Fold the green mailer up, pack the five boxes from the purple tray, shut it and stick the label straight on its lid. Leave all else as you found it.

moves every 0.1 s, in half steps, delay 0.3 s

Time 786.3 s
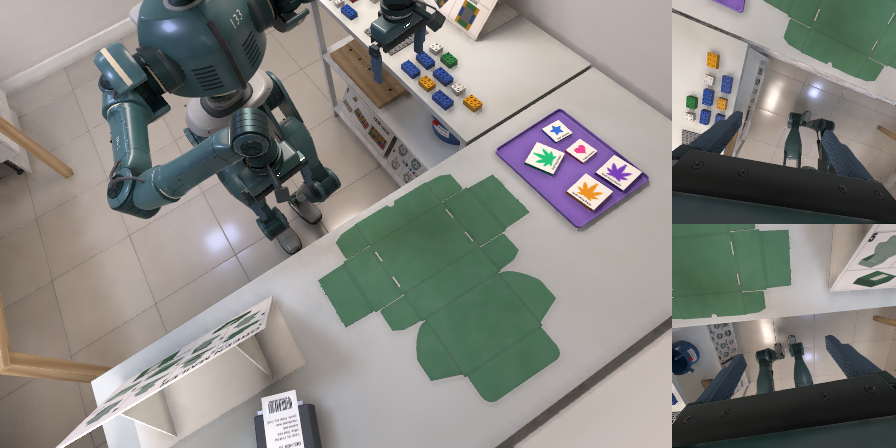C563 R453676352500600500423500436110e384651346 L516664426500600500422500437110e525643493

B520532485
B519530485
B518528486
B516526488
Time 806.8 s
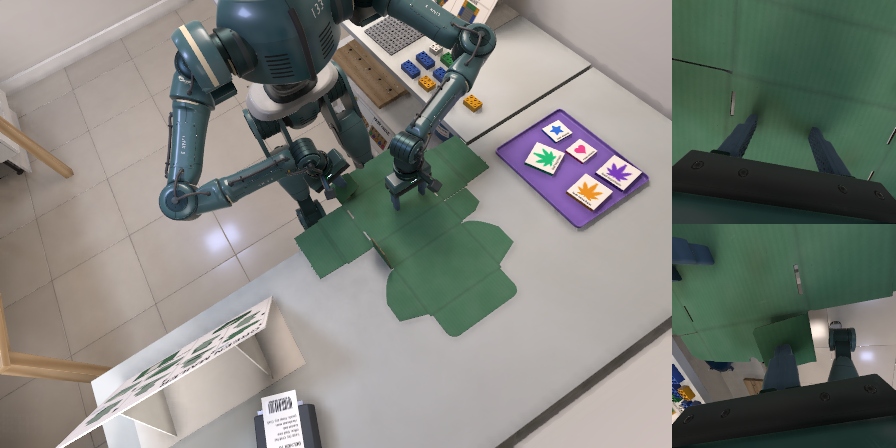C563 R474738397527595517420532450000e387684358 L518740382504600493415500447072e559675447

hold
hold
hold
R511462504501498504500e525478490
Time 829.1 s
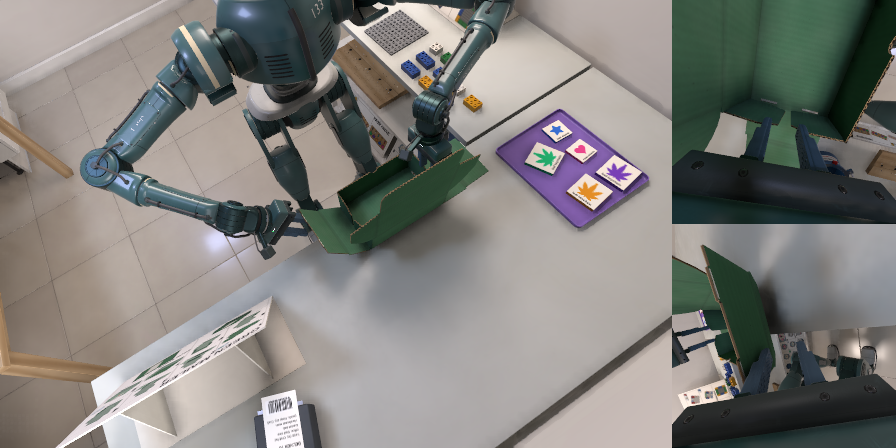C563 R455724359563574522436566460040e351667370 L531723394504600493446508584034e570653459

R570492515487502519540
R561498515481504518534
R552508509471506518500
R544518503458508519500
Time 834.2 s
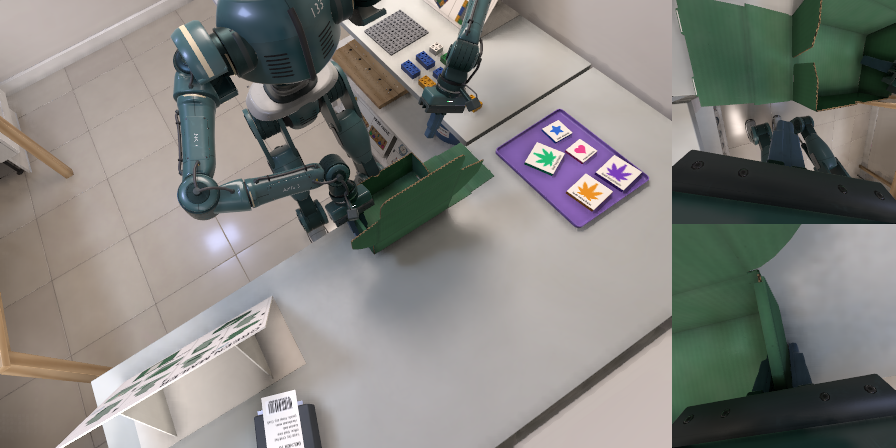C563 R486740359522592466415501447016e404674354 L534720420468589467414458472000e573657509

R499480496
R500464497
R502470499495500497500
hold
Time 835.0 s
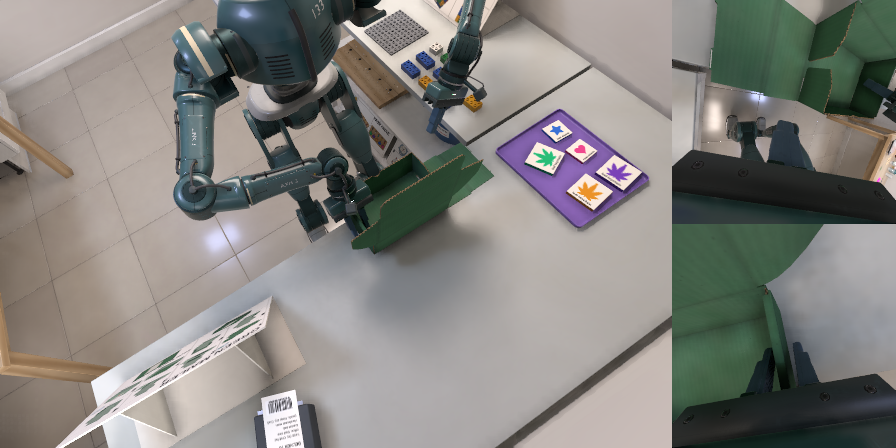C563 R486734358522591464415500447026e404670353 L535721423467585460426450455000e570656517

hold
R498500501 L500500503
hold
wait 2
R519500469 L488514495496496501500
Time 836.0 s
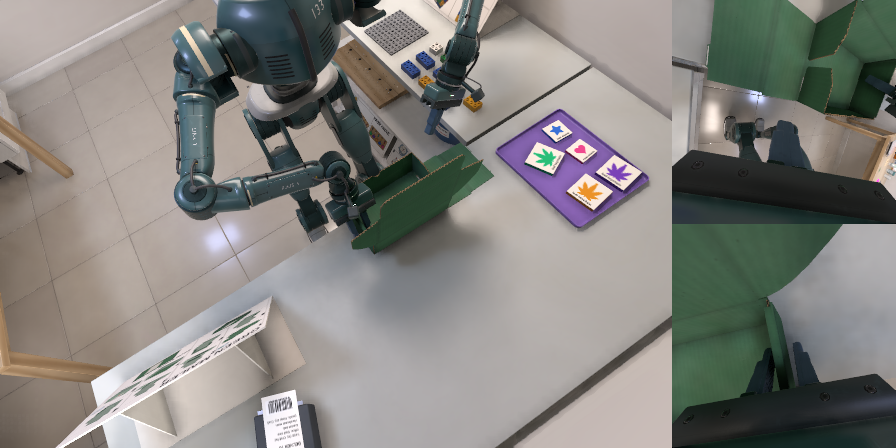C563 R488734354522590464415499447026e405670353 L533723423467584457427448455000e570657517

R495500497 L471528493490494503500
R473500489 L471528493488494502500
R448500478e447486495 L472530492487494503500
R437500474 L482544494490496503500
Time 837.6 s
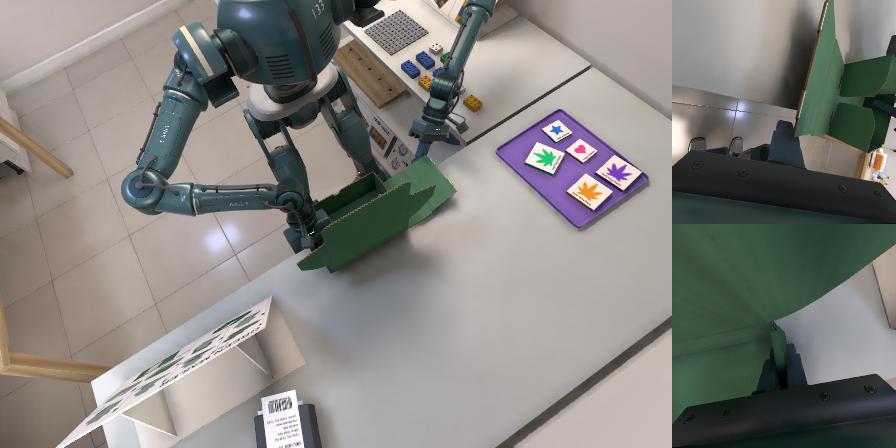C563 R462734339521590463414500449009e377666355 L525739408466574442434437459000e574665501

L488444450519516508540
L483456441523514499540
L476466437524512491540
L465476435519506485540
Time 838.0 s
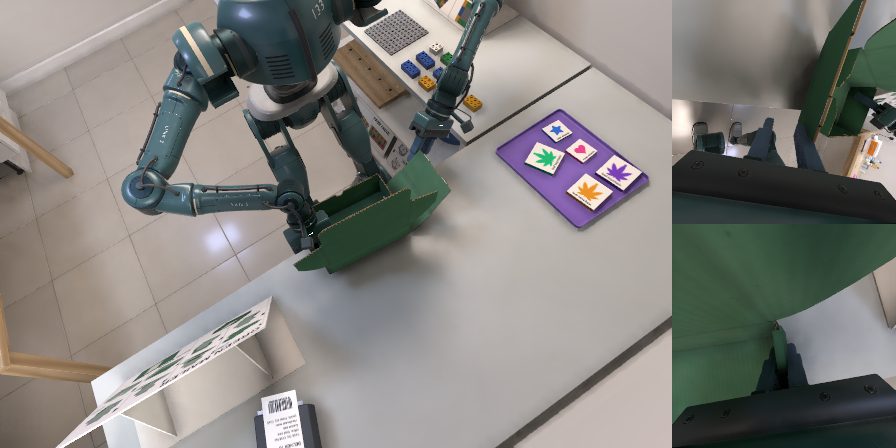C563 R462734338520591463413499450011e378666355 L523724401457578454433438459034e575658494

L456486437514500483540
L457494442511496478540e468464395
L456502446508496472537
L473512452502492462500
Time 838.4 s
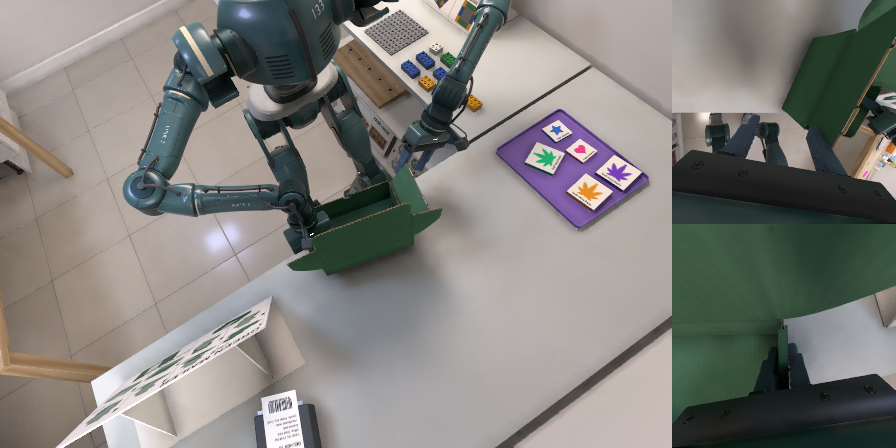C563 R461734338517591463412497452014e379666355 L517716389461587470425451455069e574652473

L492520455495490453500
L504524461492492447500
L508528465492494449474
L510526474491496461500
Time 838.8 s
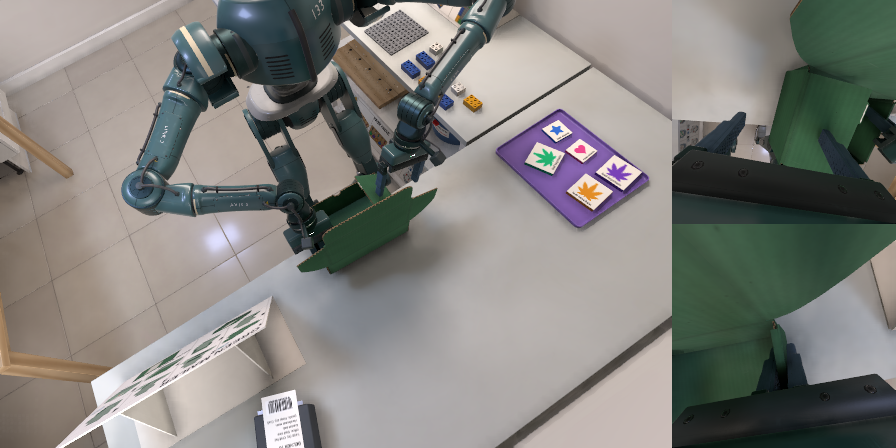C563 R462734338521591463414499449010e378666355 L510718378485595472418472450106e566645451

L510522484493498472460
L508520491496498485460e479500478
L505522493498498494500
L505528496499498496500
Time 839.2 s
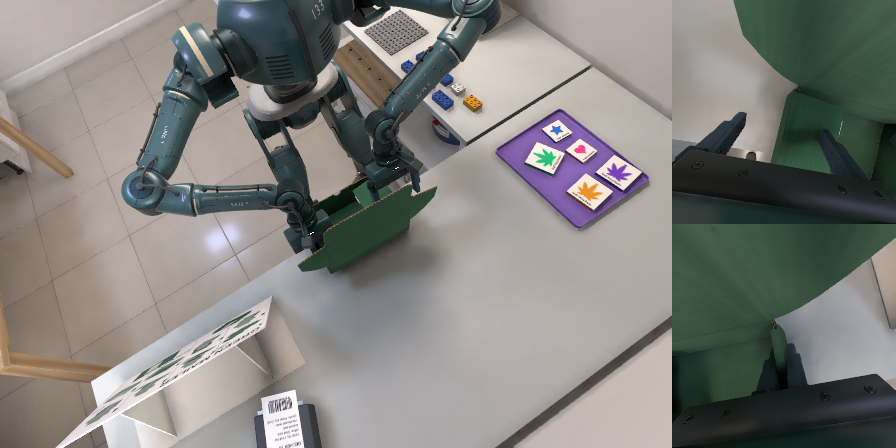C563 R462734339521590463414499449009e378666355 L510722371517592466414497449096e554641436

L504534499500498497472
L503536500
L501534502
L498530501
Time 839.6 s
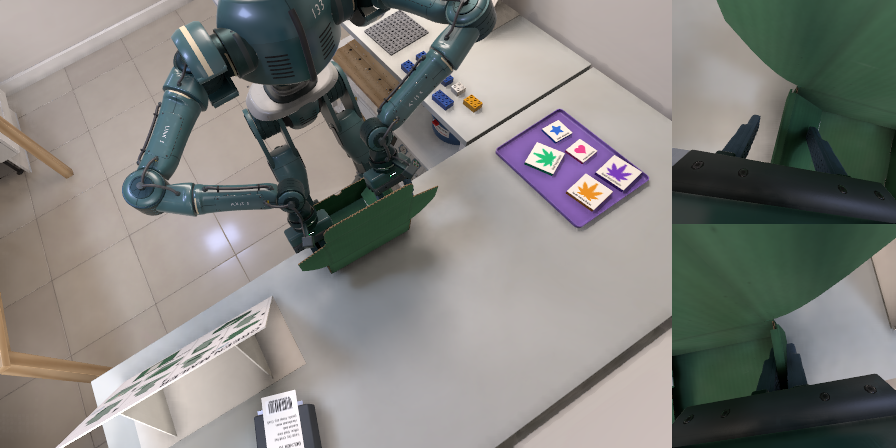C563 R463734339522590463414499449009e378666355 L511727370522591464415500448060e551642432

L498528501502500499460
L500518503500500500460
L503508503500500500462
hold
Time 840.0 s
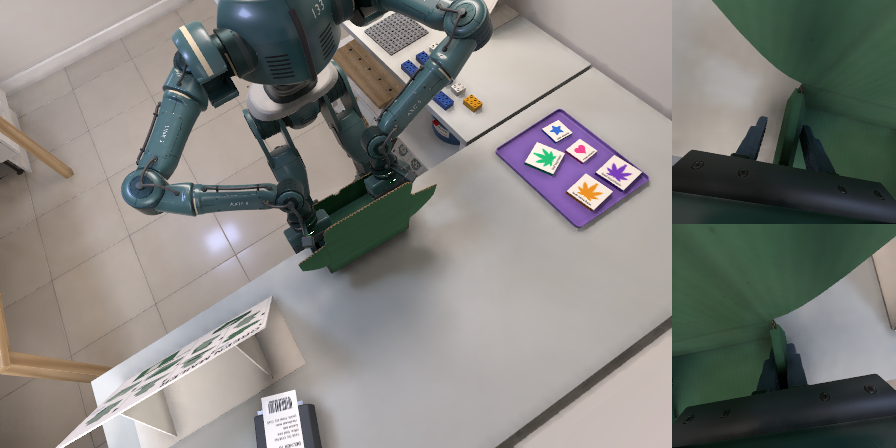C563 R463734339522590463415499448009e378666355 L511734370522591464415500447042e550647431

hold
hold
hold
hold
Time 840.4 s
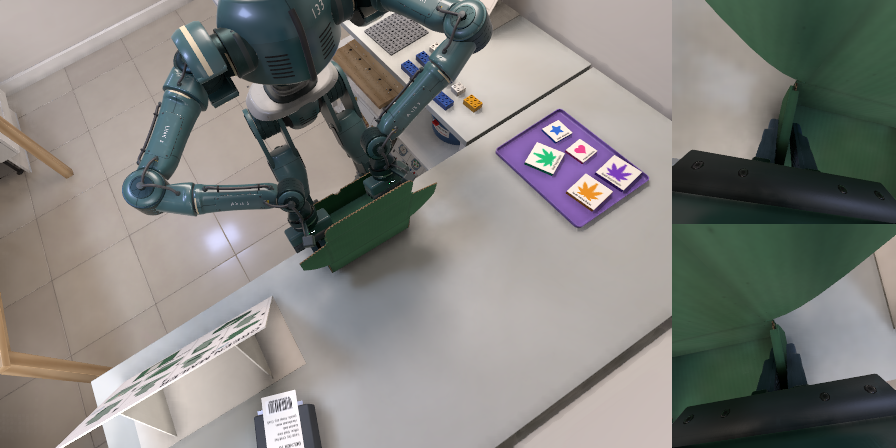C563 R463734339522590463415500448009e378666355 L510734369521590462415498448014e550648431

hold
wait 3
R496514498501500502506 L504518502503498500506
R496528498 L504528502
R496542498 L504540502e495520494
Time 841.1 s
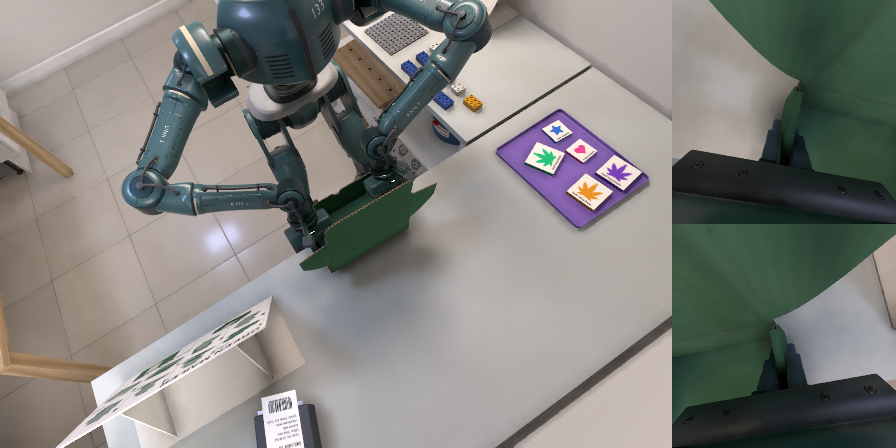C563 R463734339522590463415500448009e378666355 L510734370522590463415499448009e550648431

R496552498 L504544502503498500506e495520494
R496556498 L503544500e494526492
R495554497501498502514 L504544502503498500514e494528492
R495550497501498502505 L504544502502500499505e495524494
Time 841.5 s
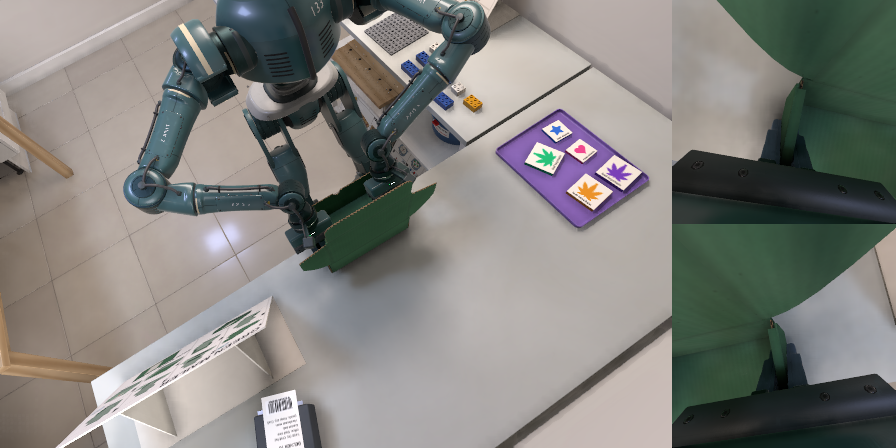C563 R463737339522590463415500448010e378667355 L510737370522590463414499448010e549649430

R495546497 L506542501
R495544494497500500496 L507540499496498495496
R495544494497500500496 L507540499496498495496
R495544494494500499496 L507540499498500494497
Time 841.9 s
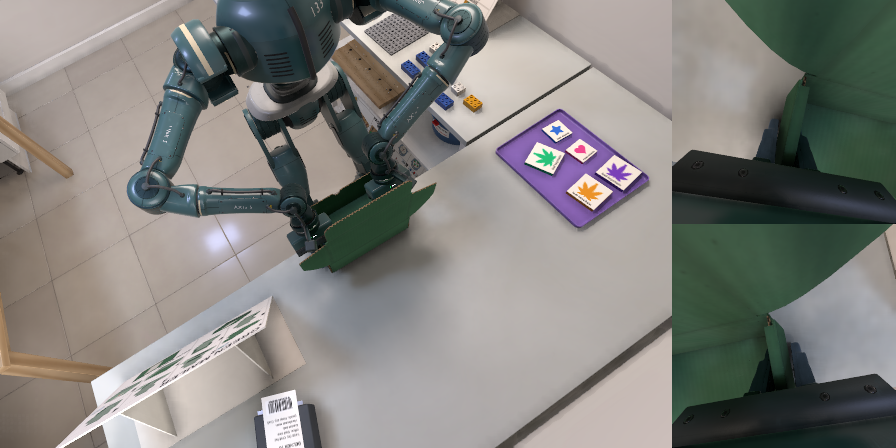C563 R463740340522591465415500447017e379668355 L510739370520592465415499448015e549651430

R494544492494500499496 L506540498496500495497
hold
R496544493494500499497
hold
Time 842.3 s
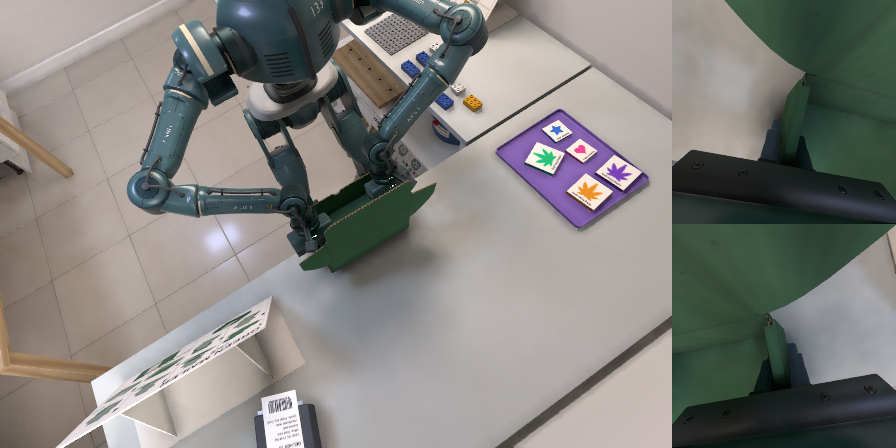C563 R463740340522591466415500447013e379668355 L510739370520592466415499448010e549651430

L506540498496500495497
hold
R496544493495500497497
hold
R496544493496500498507 L506540498496500495507
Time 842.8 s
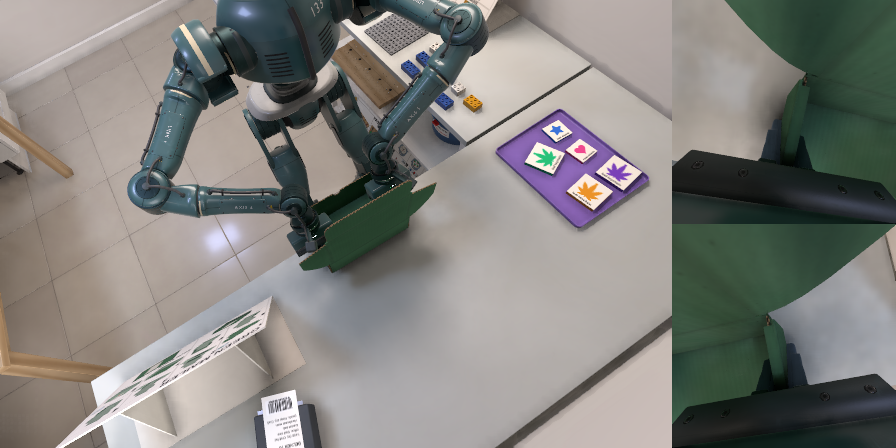C563 R463740340521592466415500448010e380668355 L510739370520592466415499448009e549651430

hold
hold
R496542493
Re500512503
hold
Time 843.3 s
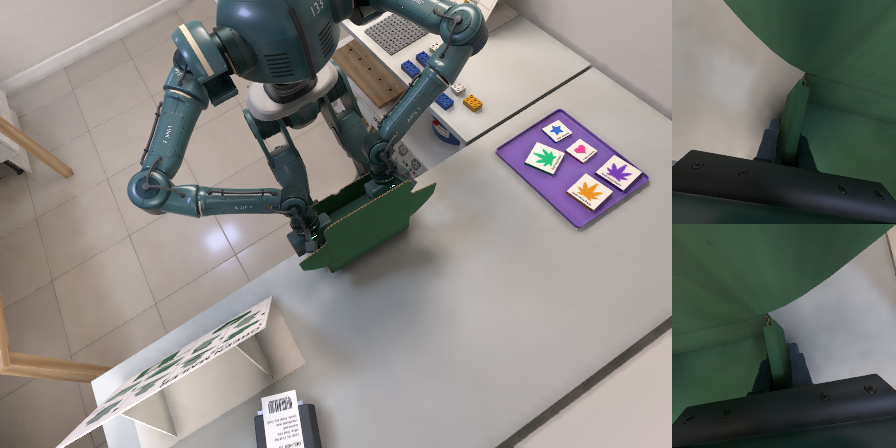C563 R463740340521592466415500448017e380668355 L510739370520592466415499448016e549651430

R496540493 L507534496495500494508
R496522493493500498505 L509508498
R496500493 L509474498495500494516
R496480493493500498497 L504432499e506452511
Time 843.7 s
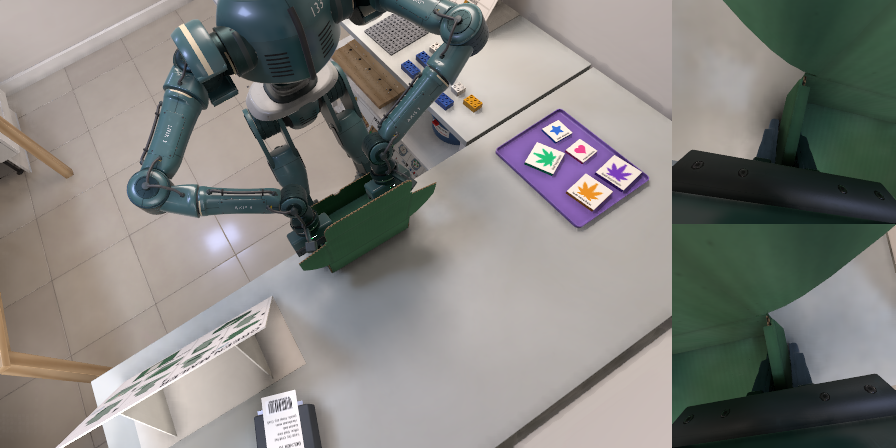C563 R463740340521592466415500448017e380668355 L510739370520592466415499448016e549651430

R499464496 L498400504494500499500e512432521
R500472500496500498496 L508406522501500502500
R502490499499500498500 L522428539507500505500
L540454561512500508500
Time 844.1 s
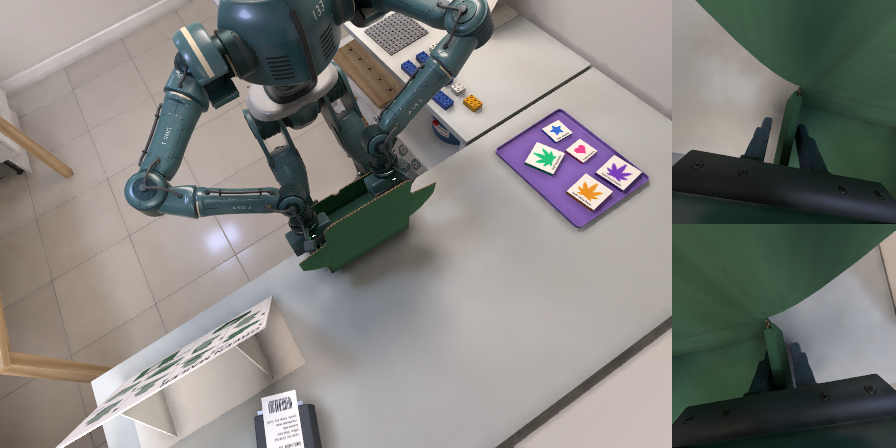C563 R462737339521591465415499448022e378667355 L511729370522591465415500448034e550646431

L555474579520500512500
R500502500500500500496 L562490589525500515500e554492588
R500502500 L559498584525500515500e544500583
R500494500500500500497 L535502552516500510500e525500552
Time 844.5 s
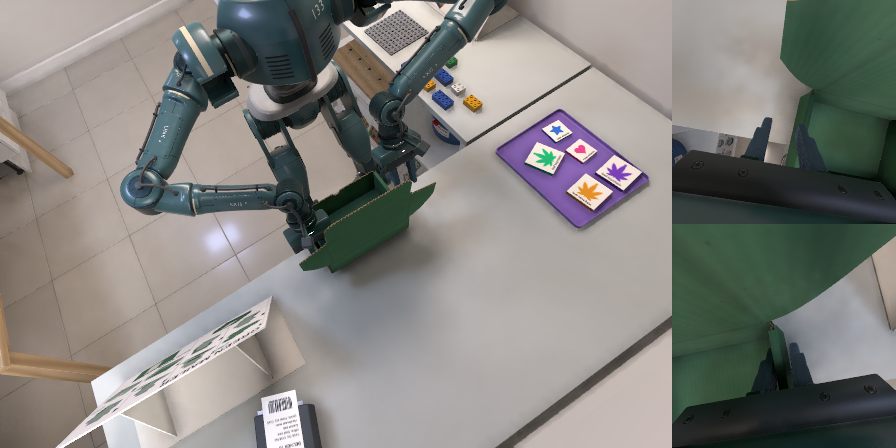C563 R462734339522591464415500448018e377665355 L517714381517594471415500448034e558635442

R500486500 L512504518e506500516
R500488500500500500497
hold
hold
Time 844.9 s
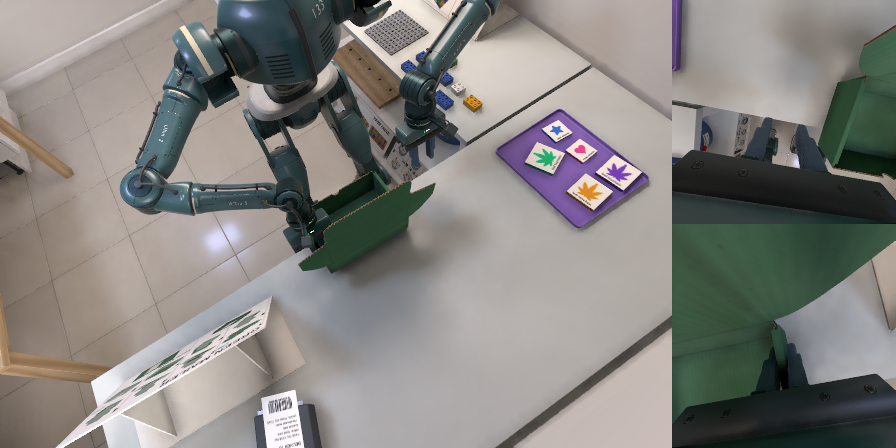C563 R463733339522591464415500448011e377665355 L527713395509598485415500448034e567634459

hold
hold
B504500500
B517500501
B532500501
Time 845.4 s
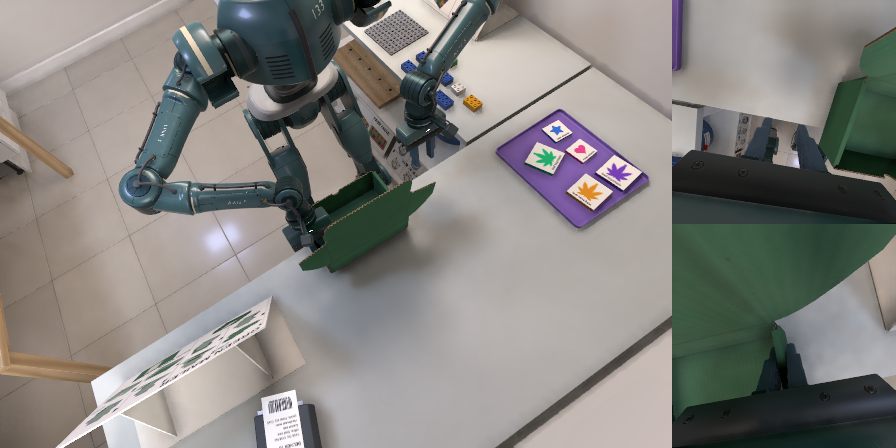C563 R462732339522591464415500448009e377665355 L527713395509598485415500448034e567634459

B544500501
B546500502
B540500502
B525500501
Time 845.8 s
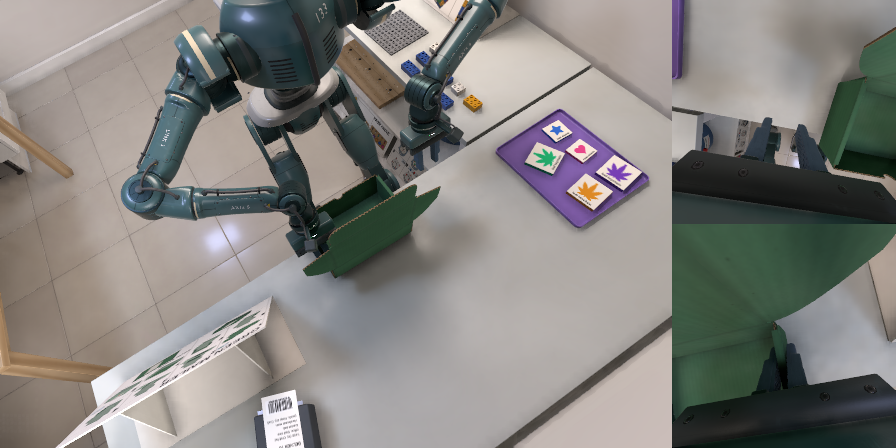C563 R466731333522590463415499447009e381665349 L531713390509598485415500448034e571634453

B509500500
R497498503
hold
hold
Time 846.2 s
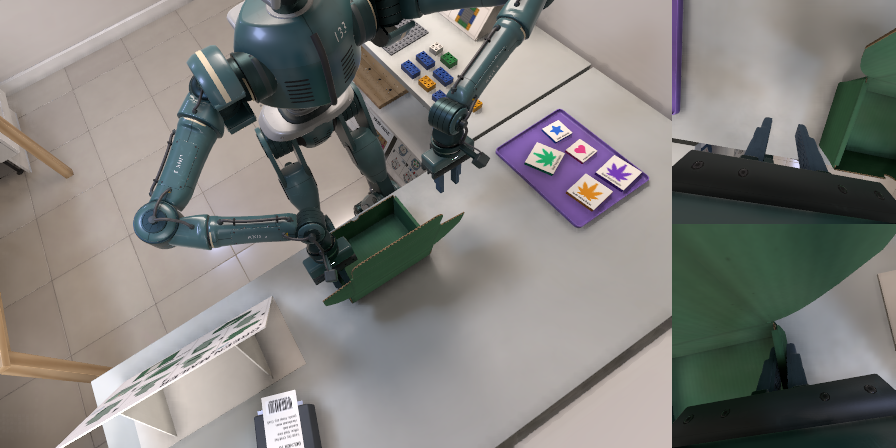C563 R476732318522591464415500447009e390665334 L541714375509599486415500447034e580634439

hold
hold
R533500512500500500495 L535508520501494502540
R566500524500500500495 L570516538504488505540
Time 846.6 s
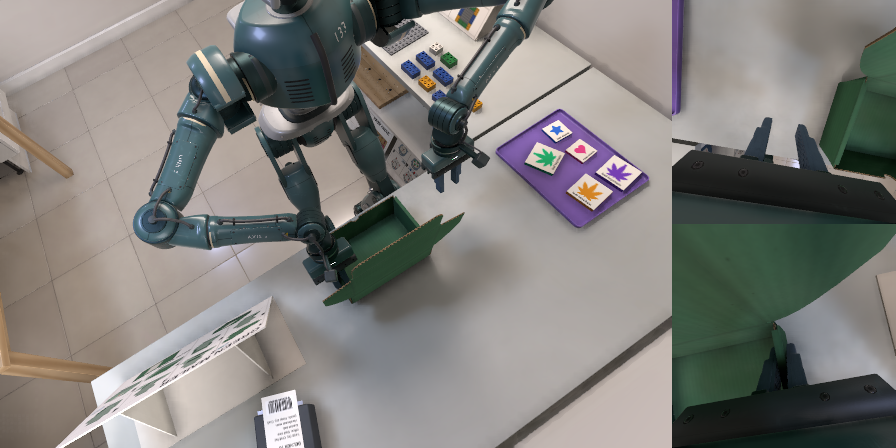C563 R476732319522591464415500447009e390665334 L540713375509598485415500447034e580634439

R578498529500500500495 L585522547505484506540
R575498529 L582520546505484503540e519518567
R575500529 L581518545505486503534e515512568
R575500529 L582518544505486503500e511514564
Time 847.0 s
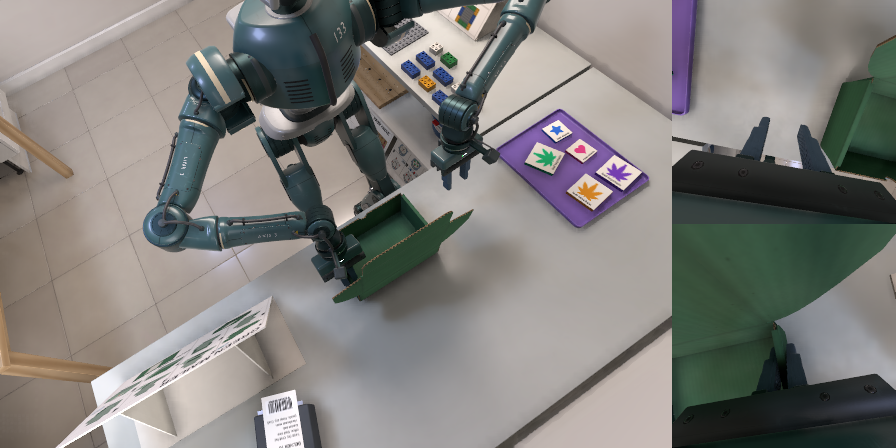C563 R483732321522591464415500447009e398666333 L548715379508599487417499444044e583636446

R575500529 L581520545505486503500
R574498527e577502509 L581520545505484503500e506532557
R575498529e577500512 L581520545505484503500
R577498527e576502517 L581518545505486503500
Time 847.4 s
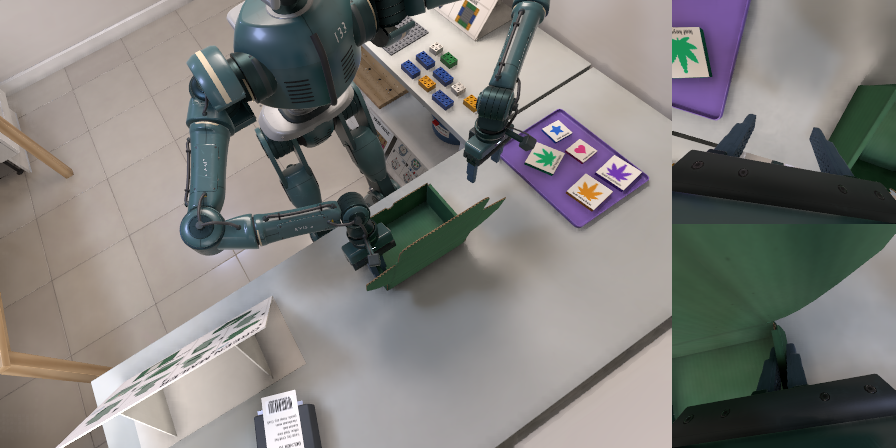C563 R500732327522591464415499447009e415669331 L567719389506599491424499434080e586640462

R576498526 L581518545505486503500
R574500527 L581518545505484503500
R575500529 L582520546505484503500
R570500525 L577516540505486503500
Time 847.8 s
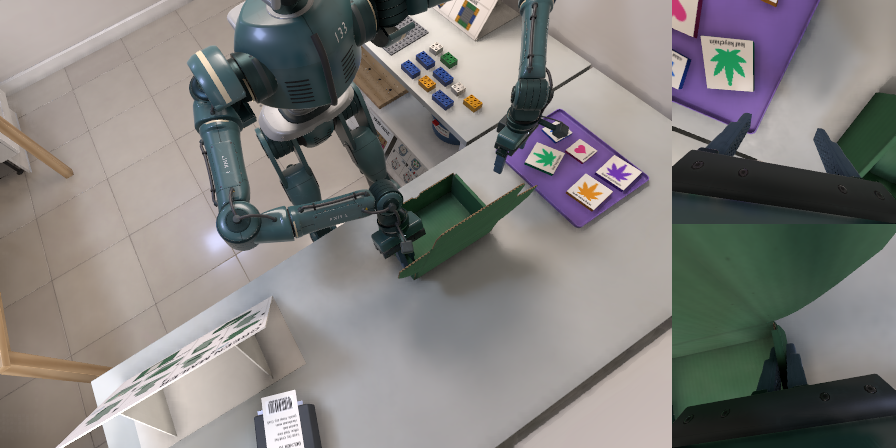C563 R517731333522591464415499447009e433669334 L585723399503600496433499426087e587645473

R545512517 L546510524
R519522508 L514502507
R503520500 L500500500
hold
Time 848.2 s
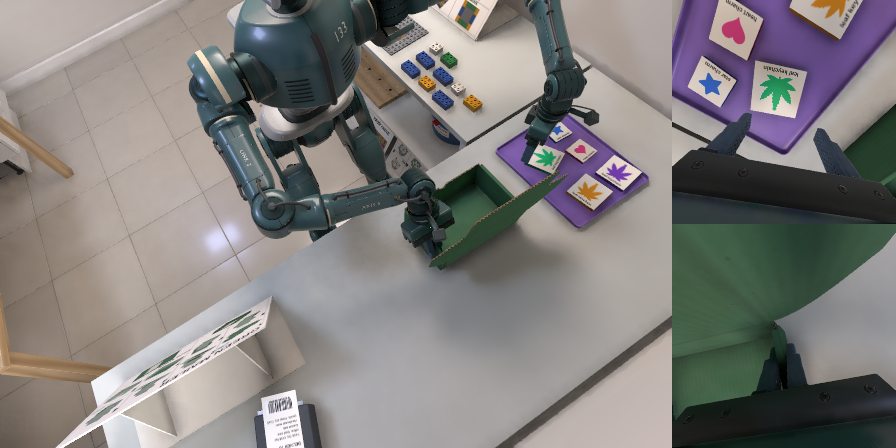C563 R533731339522591464415499447009e449671341 L603727409500600500442500419087e587648479

hold
hold
hold
hold
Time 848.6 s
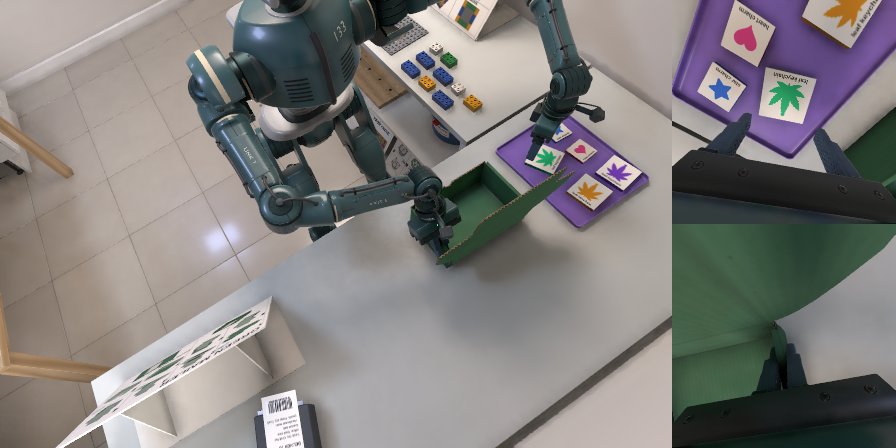C563 R535732340522590464415500447009e451672343 L604728410500600500442500419087e587649479

hold
L503502497
hold
L503502497
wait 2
L518518490
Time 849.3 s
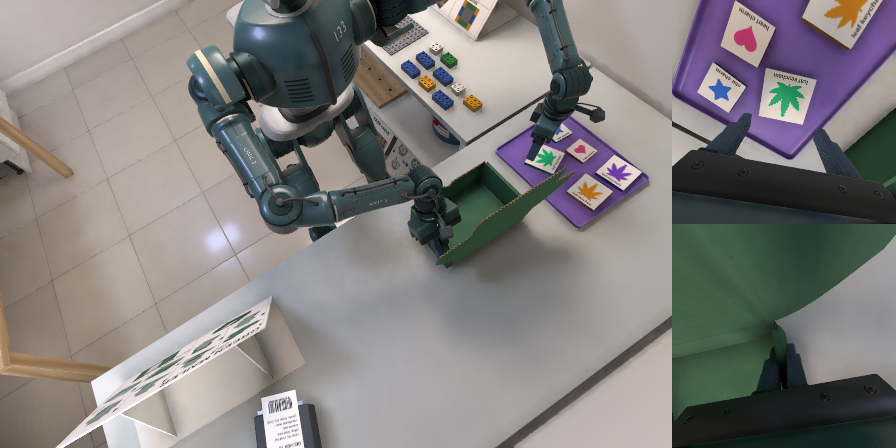C563 R535732340522590464415500447009e451672342 L604728410500600500442500418087e587649479

L532536482
L532542482
L527540486
L516536492
L505532496
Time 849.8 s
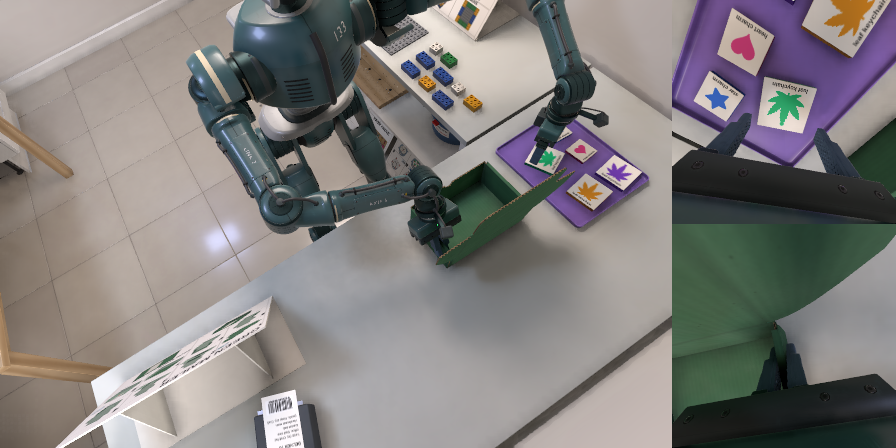C563 R535732340522590464415500447009e451672342 L608731408500600500442500418087e588650475

L502520499
L502508499
hold
L502502499500500500481
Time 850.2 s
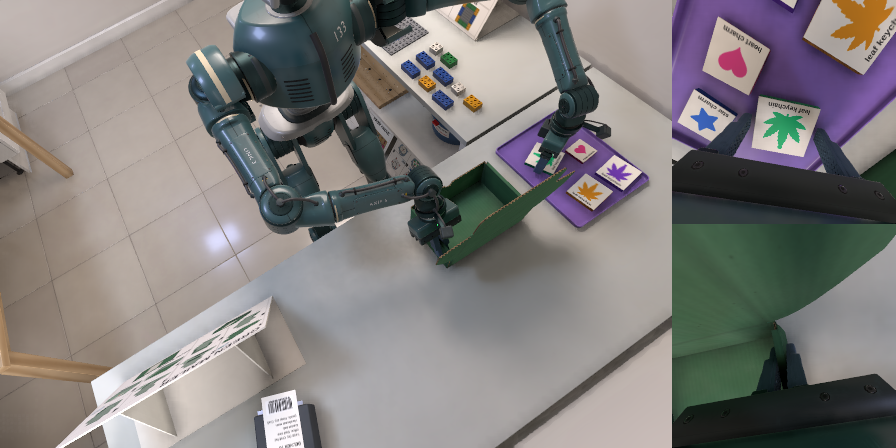C563 R536732340522590464415499447009e451672342 L611739406500600500442500418087e588653470

hold
hold
hold
hold
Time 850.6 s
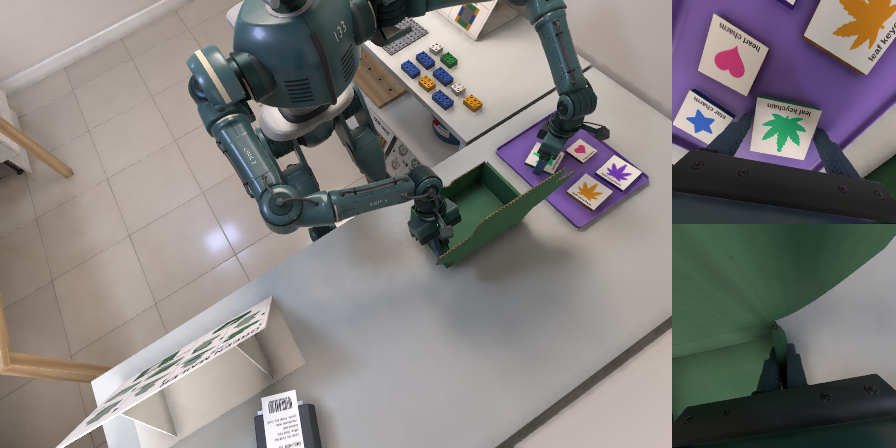C563 R536732340522590464415499447009e451672343 L611740406500600500442500418082e588653470

hold
hold
L502502499500500500490
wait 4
L497464497e499482506
L490430490500502500500e499468514
L467424473501508502500
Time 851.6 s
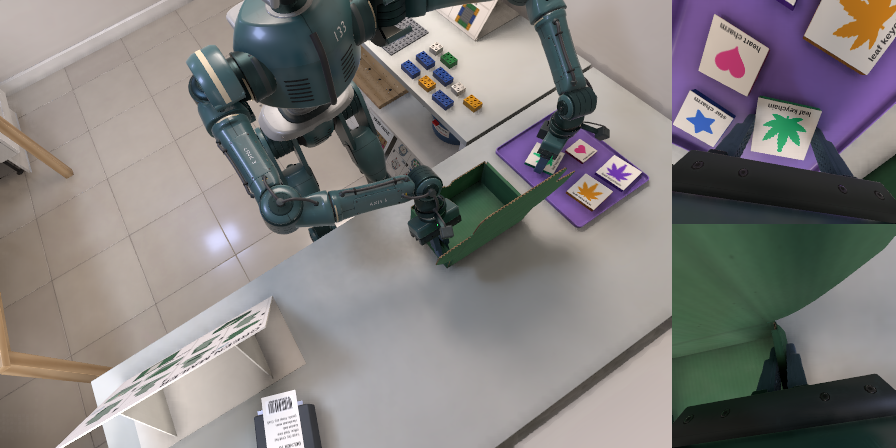C563 R536732340522590463415499447009e451672343 L611740406500600500442500418075e588653470

L444436458501512502500
L431442448501516502500
L427448443500518500500
L423464441500518500500e496474454
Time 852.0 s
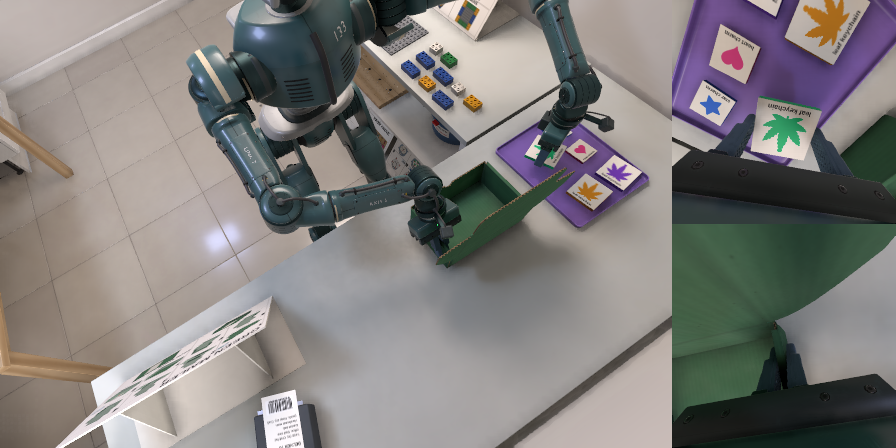C563 R536732340522590463415499447009e451672343 L606726402500600500439500421075e588648472

Re500502500 L419478440501518502500
L417490436500520503500
L414498433498520501500
L413504435500520500500
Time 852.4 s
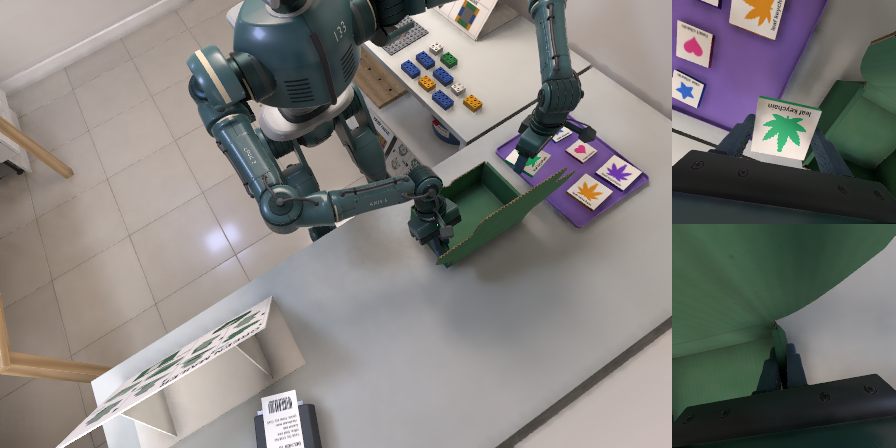C563 R536732340522590463415499447009e451672343 L589716390501600500429501430075e587643465

L418508438500520500500
L438532453498516501500e482506437
L461560468500510503500
L483586486
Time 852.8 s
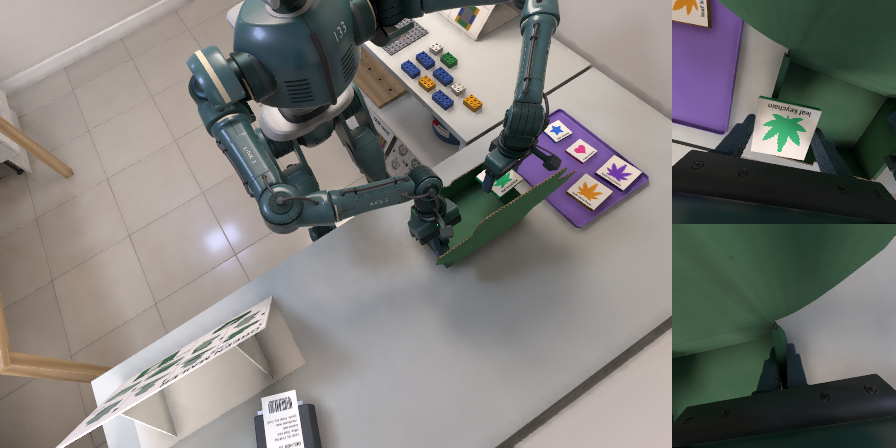C563 R536732340522590463415499447009e451671342 L569715376501600500419501442075e585641449

L497600497
L503584500
L502556499e495520488
L502526499
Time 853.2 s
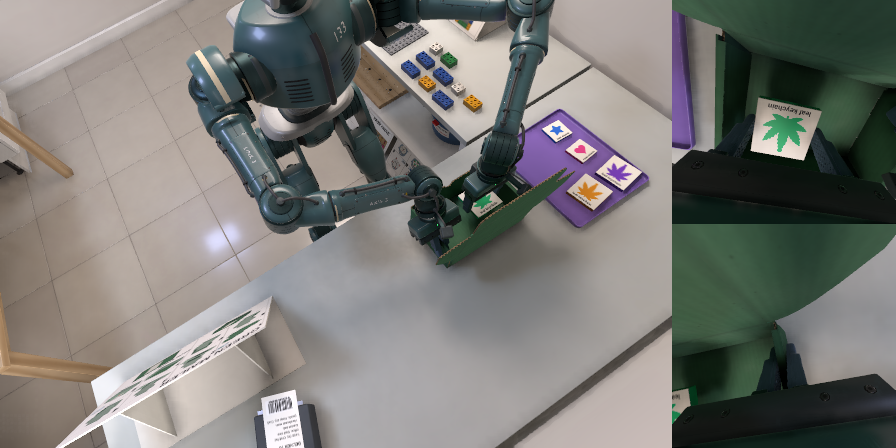C563 R536732340522590463415499447009e451671342 L561730371500600500415500447075e581645438

L502508499
hold
hold
hold
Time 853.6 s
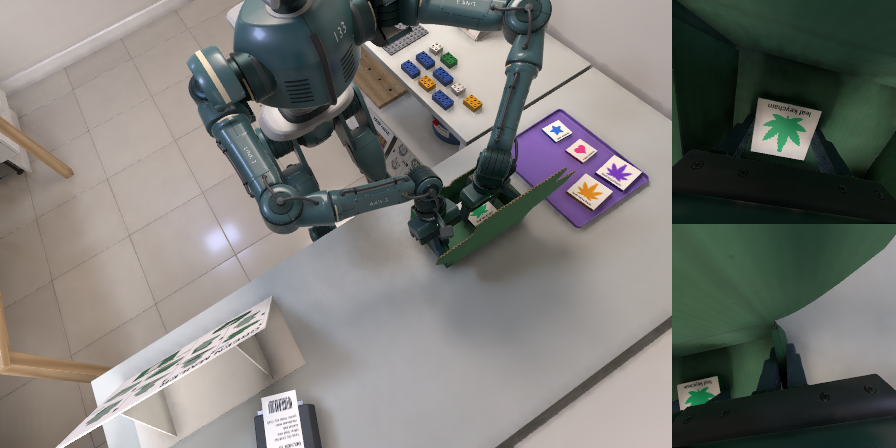C563 R536732340522590463415499447009e451671342 L561740370500600500415500447075e581651435

L503502500500500500514
hold
L502502499
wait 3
L502476499
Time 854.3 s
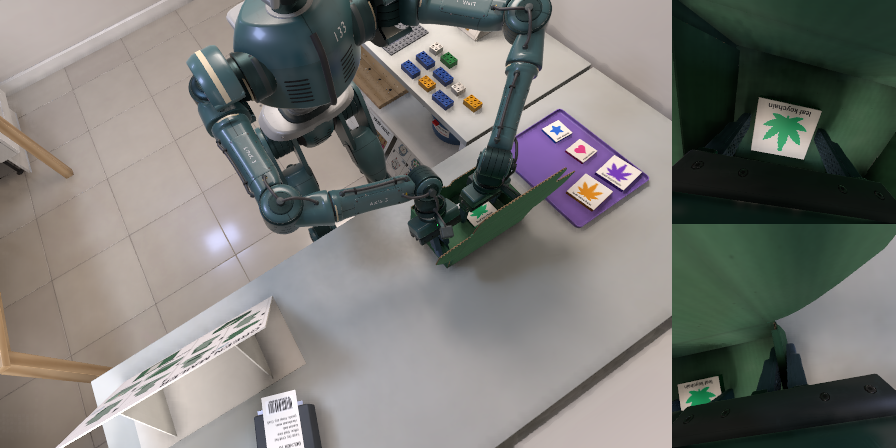C563 R536732340522590463415499447009e451671342 L561740371500600500415500447089e581651435

L502432499
L504404499
L508402501e503450523
L529422507500498500500
L562458522499496498500
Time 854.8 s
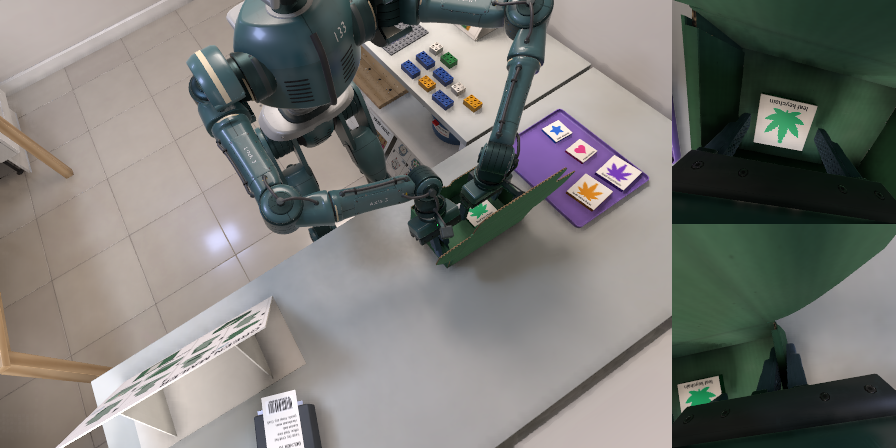C563 R536732340522590463415499447009e451671342 L561733371500600500415500447089e581648437

L586486533497494497500
L600498537495494497500
L604502539495494497500e513504557
L604502539496492495500
